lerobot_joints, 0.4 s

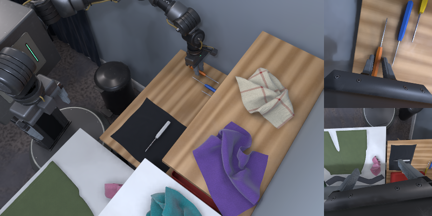R joints 168 4 -147 101 -27 68 -173, 438 -128 1208, 0 0 -100, 0 100 0, 110. L joints 99 43 -122 66 -54 13 -74, 662 459 816, 25 -5 -97, -21 -98 0, 24. Torso joints 644. Base. Camera 858 -269 1842, -23 41 -88, 90 44 -3
{"right_j1.pos": 167.5, "right_j2.pos": 3.6, "right_j3.pos": -146.6, "right_j4.pos": 101.1, "right_j5.pos": -26.8, "right_j6.pos": 68.0, "right_j7.pos": -172.6, "right_grip.pos": 100, "left_j1.pos": 99.4, "left_j2.pos": 43.0, "left_j3.pos": -122.0, "left_j4.pos": 66.3, "left_j5.pos": -54.2, "left_j6.pos": 12.5, "left_j7.pos": -74.1, "left_grip.pos": 22, "t1.pos": 643.8, "forward.pos": 0.0, "left.pos": 0.0, "turn_left.pos": 0.0}

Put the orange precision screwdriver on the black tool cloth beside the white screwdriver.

{"right_j1.pos": 167.5, "right_j2.pos": 3.6, "right_j3.pos": -146.6, "right_j4.pos": 101.1, "right_j5.pos": -26.8, "right_j6.pos": 68.0, "right_j7.pos": -172.6, "right_grip.pos": 100, "left_j1.pos": 99.4, "left_j2.pos": 42.9, "left_j3.pos": -122.0, "left_j4.pos": 66.1, "left_j5.pos": -54.1, "left_j6.pos": 12.6, "left_j7.pos": -74.1, "left_grip.pos": 17, "t1.pos": 643.8, "forward.pos": -0.1, "left.pos": 0.0, "turn_left.pos": 0.0}
